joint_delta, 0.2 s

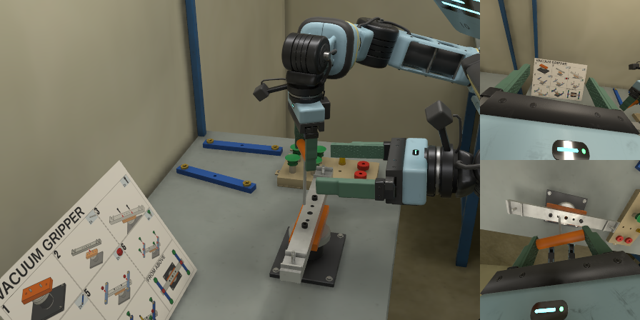R joints 132 1 -85 67 -77 102 -127, 520 39 280, 0 -1 -100, 26 -97 1, 83. L joints 23 80 39 138 56 -53 -140, 472 370 438, 99 -15 -7, -16 -98 -9, 110. Torso joints 415. Base. Camera 487 1050 825, 14 -86 -48, -99 -14 -5

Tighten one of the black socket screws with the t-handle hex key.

R496457503455490500408490 L499499499501499501500500 B500500500
